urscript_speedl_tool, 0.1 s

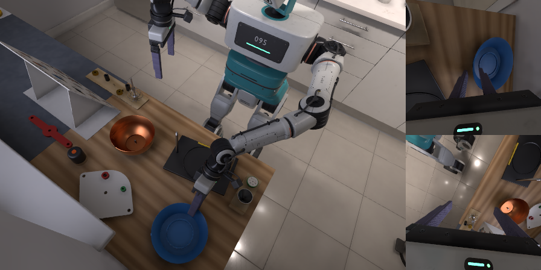R -94 598 698, 0 100 0, -25 0 -97, 128. L 39 805 209, -26 87 -41, -46 -49 -74, 34. Base. Camera 1647, 7 84 54, 100 -8 0

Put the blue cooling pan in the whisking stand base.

speedl(in_tool([0.000, 0.000, 0.000, 0.00, 0.00, 0.00]), a=5) # right
rq_move(0) # right
speedl(in_tool([-0.004, 0.005, 0.066, 0.00, 0.00, 0.00]), a=5) # left
rq_move(187) # left
set_base([0.000, 0.000, 0.00])
